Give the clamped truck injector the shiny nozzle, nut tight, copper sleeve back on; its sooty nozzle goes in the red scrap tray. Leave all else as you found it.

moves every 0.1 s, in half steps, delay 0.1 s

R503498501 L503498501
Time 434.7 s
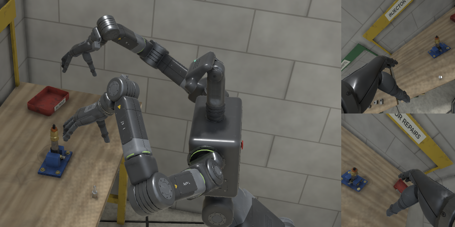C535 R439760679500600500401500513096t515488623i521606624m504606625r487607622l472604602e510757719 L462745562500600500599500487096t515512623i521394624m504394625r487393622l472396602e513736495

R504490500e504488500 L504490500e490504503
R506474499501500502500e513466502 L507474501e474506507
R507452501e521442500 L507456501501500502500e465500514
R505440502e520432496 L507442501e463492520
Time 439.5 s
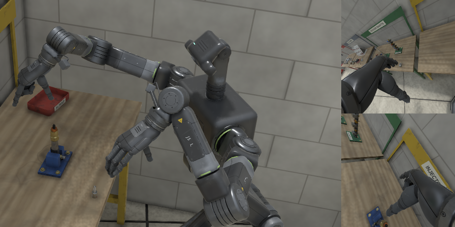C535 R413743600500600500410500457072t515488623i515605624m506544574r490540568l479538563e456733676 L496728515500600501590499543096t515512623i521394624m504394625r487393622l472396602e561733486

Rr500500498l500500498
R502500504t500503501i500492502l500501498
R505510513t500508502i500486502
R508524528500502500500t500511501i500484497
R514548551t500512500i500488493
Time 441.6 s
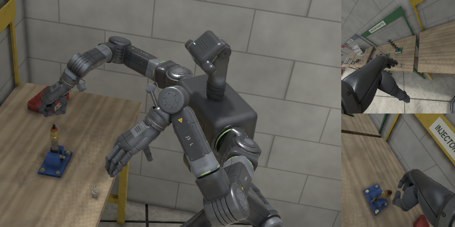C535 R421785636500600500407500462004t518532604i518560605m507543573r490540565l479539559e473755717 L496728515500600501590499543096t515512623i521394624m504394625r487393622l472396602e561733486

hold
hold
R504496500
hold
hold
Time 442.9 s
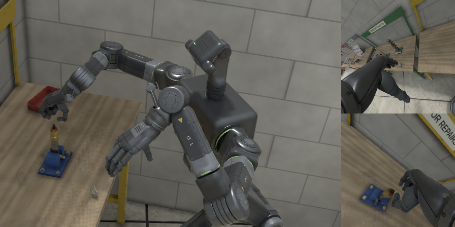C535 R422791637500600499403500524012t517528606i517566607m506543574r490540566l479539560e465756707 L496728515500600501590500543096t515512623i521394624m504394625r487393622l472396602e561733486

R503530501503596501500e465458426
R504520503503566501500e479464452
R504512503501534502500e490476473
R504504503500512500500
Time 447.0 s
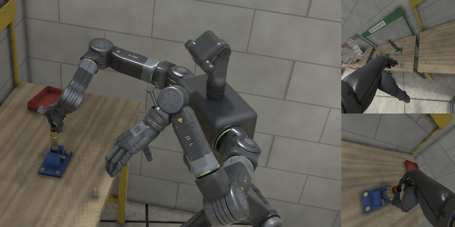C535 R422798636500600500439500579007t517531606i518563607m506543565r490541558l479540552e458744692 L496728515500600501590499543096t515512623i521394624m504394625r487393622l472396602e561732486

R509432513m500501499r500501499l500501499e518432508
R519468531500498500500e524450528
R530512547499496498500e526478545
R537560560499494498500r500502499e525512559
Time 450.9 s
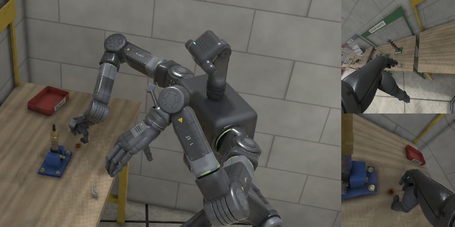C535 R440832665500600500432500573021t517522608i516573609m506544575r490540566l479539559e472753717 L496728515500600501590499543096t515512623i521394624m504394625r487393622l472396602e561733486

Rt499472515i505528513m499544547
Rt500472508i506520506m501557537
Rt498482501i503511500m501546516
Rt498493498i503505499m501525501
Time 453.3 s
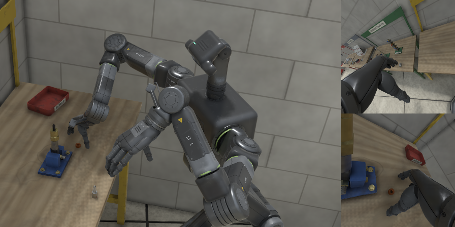C535 R440833665500600500432500573096t515488623i523606624m506606625r490540566l479539559e472753717 L496728515500600501590499543096t515512623i521394624m504394625r487393622l472396602e561733486

R499450498500526500500t500517501i500489501m500488500
R495412491500550500500i500486500m500487500
R491384482500572500500t500510500i500488500m500488500e470458461
R483368468500588500500t500511500i500488500m500488500e459436436 Le498500501
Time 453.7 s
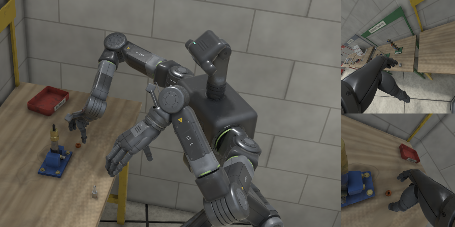C535 R439824665500600500445500583076t515504624i523594625m506595625r490540566l479539559e471751716 L496728516500600501590500543096t515512623i521394624m504394625r487393622l472396602e561733486

R476364456502596499500t500514500i500487500m500488500e457408416
R466370441502598499500t500506500i500488500m500488500e460394396
R459382429502598499500t500503500i500495500m500490500e470388380
R451400417500600500500t500502500i500496500m500495500e474408367
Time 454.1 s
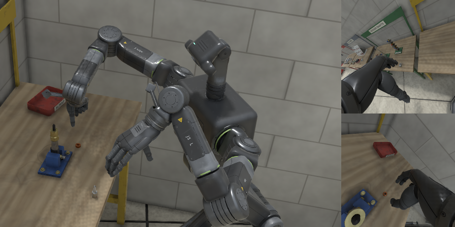C535 R435800658500600500501500600048t515516624i523578625m506580625r490540566l479539559e464736701 L496728515500600501590499543096t515512623i521394624m504394625r487393622l472396602e560733487

R446422408500600500500m500497500e478438362
R450462416500598500500t500503500e479480375
R459506431498592501500t500503500i500498500m500497500e475518402
R475556461498576501500t500501500i500499500m501500500e478546451
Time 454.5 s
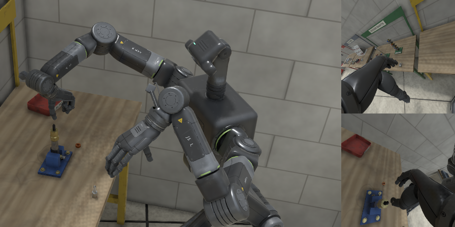C535 R425785641500600501562499578041t515518624i523575625m506574625r490540566l479539559e459723676 L496728515500600501590499543096t515512623i521394624m504394625r487393622l472396602e560733486

R488590486498558501500t500503500i500498500m500499500e481558485
R499598503498534501500t500501500i501500500m500501500e485552501
R502584504t501500500e486548503
R504558503t500499500i500501500
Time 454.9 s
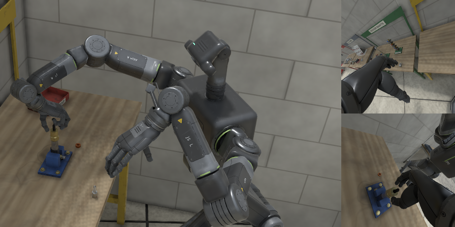C535 R421801636500600500589500545037t515521624i524573625m506573625r490540566l479539559e455734669 L496728515500600501590499543096t515512623i521394624m504394625r487393622l472396602e560733486

R503532501
R501516502
R501508502
hold
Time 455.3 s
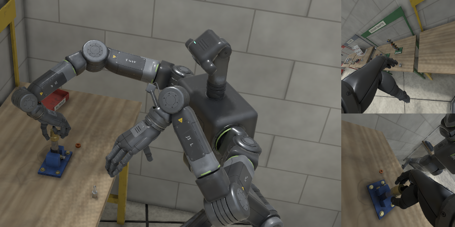C535 R422807636500600500589500545039t515520624i524574625m506574625r490540566l479539559e454737670 L496728515500600501590500543096t515512623i521394624m504394625r487393622l472396602e561732486

hold
hold
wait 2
Rt500505500i500495500m500495500
hold
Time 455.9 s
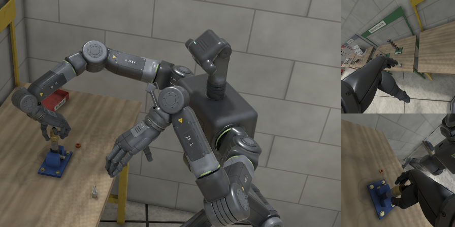C535 R421808636500600500589500546039t515520624i524574625m506574625r490540566l479539559e454737670 L496728515500600501590499543096t515512623i521394624m504394625r487393622l472396602e561732486

Rt500505500i500495500m500495500
Rt500504500i500495500m500495500
Rt500499500i500495500m500495500
Rt500499500i501500500m500495500
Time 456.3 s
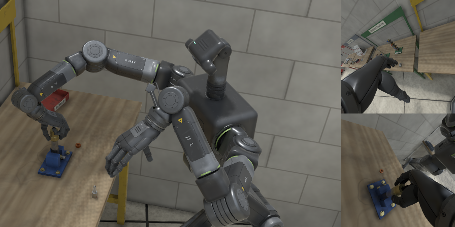C535 R421808636500600500589500546028t515524625i524568626m506567625r490540566l479539559e454737670 L496728515500600501590499543096t515512623i521394624m504394625r487393622l472396602e561732486

Rt500506499i500497499m500498499
Rt501519495i499493498m500495497r500500498l500501498
Rt502528491i498487496m500490495r500500497l501500497
Rt503529490i498486496m499488495l501500497
R503498501500486500500m499487495r500500497l501500498
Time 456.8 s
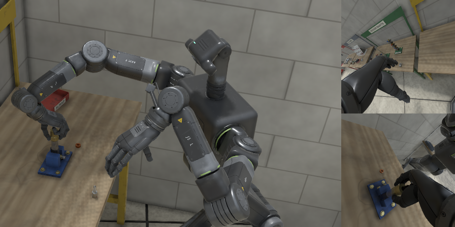C535 R421808636500600500589500546024t515527624i524566625m506566625r490540564l479539557e454737670 L496728515500600501590499543096t515512623i521394624m504394625r487393622l472396602e561732486

R502498499500460500500r500500497l500500498
R504498498500436500500l500500498
R504498498502424499500r500500497l500500498
R503498501500420500500t498526491l500501498
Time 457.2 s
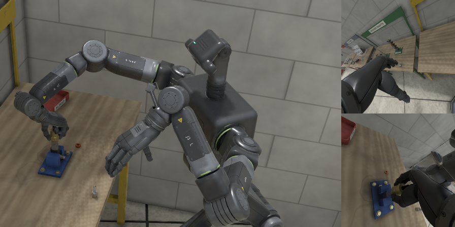C535 R421808636500600500573500568022t520528624i524565625m505564624r490540561l479539555e454736668 L496728515500600501590499543096t515512623i521394624m504394625r487393622l472396602e561732486

R503498501500416500500
R502498504500404500500t491525491i498486496r500501498l500501498e510468515
R501498502500392500500
R501498502500382500500t487524491r499501498
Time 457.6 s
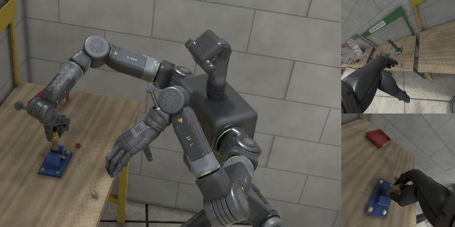C535 R421808636500600500524500597020t525530624i524565625m504563624r491541558l479540552e455732669 L497728515500600501590499543096t515512623i521394624m504394625r487393622l472396602e561732486

R503498501500378500500e514482560
R505498502500378500500t492524491i498489496m501487495r499501499l500501499e514504581
R508500502500378500500e516528602
R507498505500378500500e524542617
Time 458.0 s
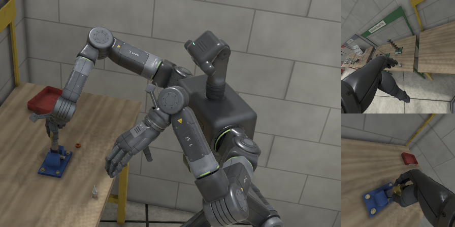C535 R421808635500600500447500585021t516529624i525563625m506567625r490542557l478541551e458728680 L496728515500600501590499543096t515512623i521394624m504394625r487393622l472396602e561733486

R506498506500380500500m500485494r500502499e534546618
R506498506500380500500e545546619
R504498507500380500500
R502498508497384499500
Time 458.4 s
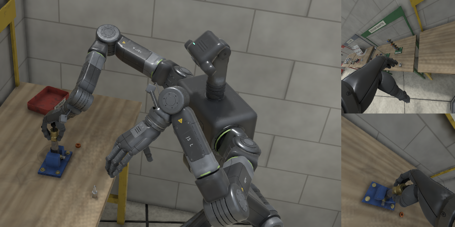C535 R421808635500600501402500521021t514529624i525563625m506567625r490543556l478542551e464736701 L497728515500600501590499543096t515512623i521394624m504394625r487393622l472396602e561733486

R501498506497390499500
R499498507498406501500
R498498505498440501500
R497498506t500524491
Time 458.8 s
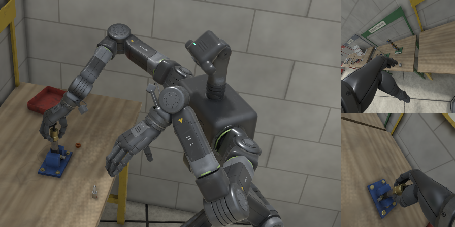C535 R422808635500600501411500454021t513529624i525563625m507567625r490543556l478542551e473742717 L497728515500600501590500543096t515512623i521394624m504394625r487393622l472396602e560733486

hold
hold
R501498502500500500500
hold
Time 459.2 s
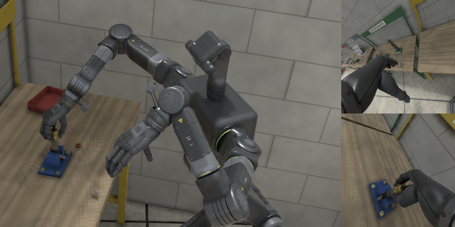C535 R422808635500600500414500449021t514529624i525563624m507567625r490543556l478542551e475742719 L497728515500600501590499543096t515512623i521394624m504394625r487393622l472396602e560733486

hold
hold
Rt501524491i497491497m499484493
R503498501500500500500
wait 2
Rt503524491m500483493
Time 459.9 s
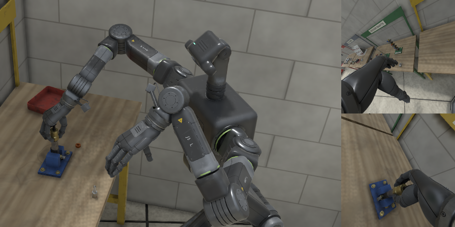C535 R422808635499600500414500448021t513529624i524563624m506567625r490543556l478542551e475742719 L496728515500600501590499543096t515512623i521394624m504394625r487393622l472396602e560733487

R501498502500504500500t502516495i499494498m500489496
R497498504499514498500t500504499i500499499m500497499
R497496506499526498500t500499500i500501500m500501500
R497496506499540498500t499499500i500501500m500501500
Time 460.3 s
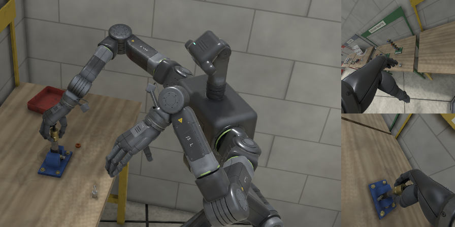C535 R422808635500600500412500453023t514528624i524564624m506568625r490543556l478542551e474742718 L496728515500600501590499543096t515512623i521394624m504394625r487393622l472396602e560733486

R498496505500560500500t499499500i499502500m500502500
R499496503500588500500t499498500m500502500
R501494502502610499500t499497500i499502500m500503500e446470416
R500494500502620499500m500501500
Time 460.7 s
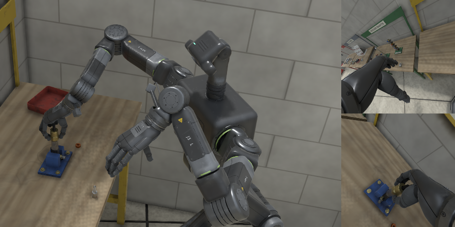C535 R421807636500600500400500495029t513525624i524568625m506570625r490543556l478542551e470741713 L497728515500600501590500543096t515512623i521394624m504394625r487393622l472396602e560733486

R500492500503622501500m500499500
R502492499501622502500t500500499
R502492499501622502500t501499500m500499500r500499502l500499501e461492398
R503494501500624500500i500501500r500498506l501498505e470498410
